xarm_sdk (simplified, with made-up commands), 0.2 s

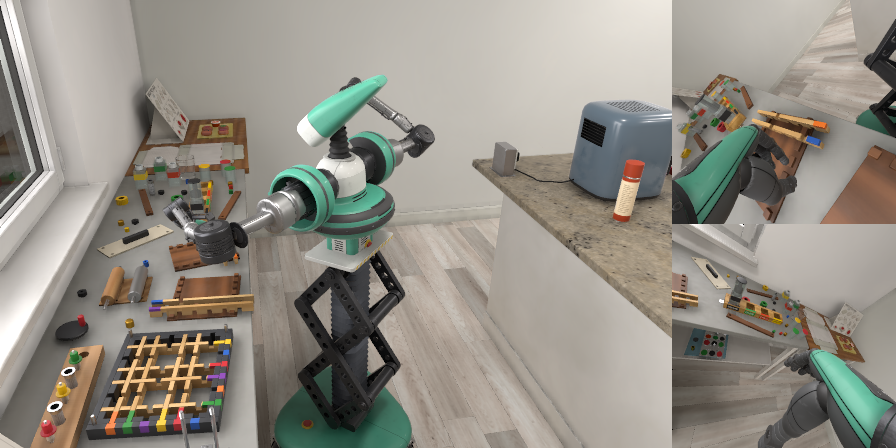R 319 -398 332, 1 1 -100, 99 17 1, 96, tips 15 -12 123, 21 106 124, 4 106 125, -13 107 122, -28 104 102. L 392 269 84, -1 0 -100, -32 95 1, 8, tips 15 -30 125, 15 -63 126, 6 -43 74, -10 -40 66, -22 -39 60. Base. Camera -834 1364 962, 48 -76 -44, -85 -53 -1
right.set_servo_cartesian([318.6, -398.2, 331.8, 179.4, -0.2, 99.9])
right.set_gripper_position(850)
right.move_thumb(15.0, -12.0, 123.1)
right.move_index(21.1, 105.7, 124.2)
right.move_middle(4.0, 106.3, 125.3)
right.move_ring(-12.5, 106.7, 121.6)
right.move_little(-28.1, 104.4, 102.2)
left.set_servo_cartesian([391.9, 268.5, 84.4, 179.6, -0.2, -161.3])
left.set_gripper_position(71)
left.move_thumb(15.2, -30.2, 124.7)
left.move_index(15.4, -63.3, 125.8)
left.move_middle(6.0, -43.1, 74.2)
left.move_ring(-10.0, -39.9, 65.7)
left.move_little(-21.5, -39.1, 59.6)
base.move(0.0, 0.0, 0.0)

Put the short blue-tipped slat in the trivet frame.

right.set_servo_cartesian([318.7, -398.3, 331.7, 179.5, -0.3, 99.9])
left.set_servo_cartesian([409.5, 229.8, 84.1, 179.6, -0.2, -177.8])
left.set_gripper_position(73)
left.move_thumb(15.4, -30.6, 124.7)
left.move_index(15.2, -63.2, 125.7)
left.move_middle(5.8, -43.3, 73.7)
left.move_ring(-10.1, -39.9, 65.9)
left.move_little(-20.9, -39.1, 59.0)
base.move(0.0, -0.1, 0.0)
